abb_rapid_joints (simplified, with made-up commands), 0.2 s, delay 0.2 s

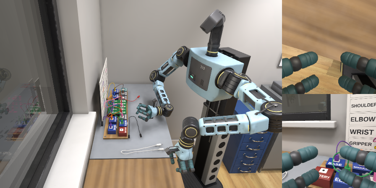R joints 32 34 -93 106 -67 -86 -162, 466 -83 138, 99 0 12, 0 -100 -1, 26, tips 19 -21 109, 19 21 109, -19 21 109, -19 -22 109. L joints 107 81 -121 112 -97 69 -58, 435 380 135, 12 0 -99, 0 -100 0, 27, tips 19 22 109, 19 -21 109, -19 -22 109, -19 21 109. Torso joints 740. Base. Camera 840 910 854, -33 -81 -48, -93 35 4
T_ROB_R: MoveAbsJ [32.2,33.8,-93.4,106.4,-66.9,-85.7,-162.2], v10, fine, tool0;
T_ROB_R: g_MoveTo 25.8;
T_ROB_R: Set_thumb [18.6,-21.1,109.4];
T_ROB_R: Set_index [18.6,20.9,109.3];
T_ROB_R: Set_middle [-18.6,21.0,109.1];
T_ROB_R: Set_ring [-18.6,-21.6,109.1];
T_ROB_L: MoveAbsJ [106.8,81.0,-121.4,111.7,-96.9,69.3,-58.4], v10, fine, tool0;
T_ROB_L: g_MoveTo 26.8;
T_ROB_L: Set_thumb [18.5,21.6,109.4];
T_ROB_L: Set_index [18.6,-21.4,109.2];
T_ROB_L: Set_middle [-18.6,-21.6,108.8];
T_ROB_L: Set_ring [-18.6,20.9,109.0];
Set_torso [739.9];
Set_base [0.0,0.0,0.0];

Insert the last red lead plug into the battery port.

T_ROB_R: MoveAbsJ [36.3,54.9,-95.6,121.5,-62.3,-70.2,-159.5], v500, fine, tool0;
T_ROB_R: g_MoveTo 16.2;
T_ROB_R: Set_thumb [18.6,-16.0,106.7];
T_ROB_R: Set_index [18.6,13.6,106.2];
T_ROB_R: Set_middle [-18.6,14.2,106.0];
T_ROB_R: Set_ring [-18.6,-14.9,106.0];
T_ROB_L: MoveAbsJ [106.8,81.1,-121.4,111.8,-97.0,69.4,-58.2], v10, fine, tool0;
T_ROB_L: g_MoveTo 26.9;
T_ROB_L: Set_thumb [18.5,22.3,109.1];
T_ROB_L: Set_index [18.6,-21.4,109.3];
T_ROB_L: Set_middle [-18.6,-22.1,108.9];
